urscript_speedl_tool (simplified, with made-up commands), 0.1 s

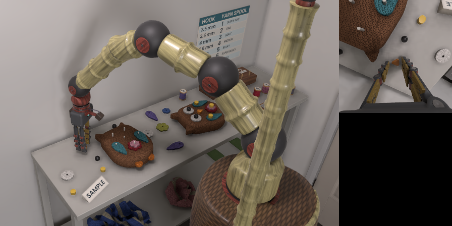R -274 1049 1191, 1 100 -1, -33 0 -94, 39. Base. Camera 1085, 4 59 81, 100 -7 0

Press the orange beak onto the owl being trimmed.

speedl(in_tool([0.002, 0.003, 0.032, 0.00, 0.00, 0.00]), a=5)
rq_move(179)
set_base([0.000, 0.000, 0.00])
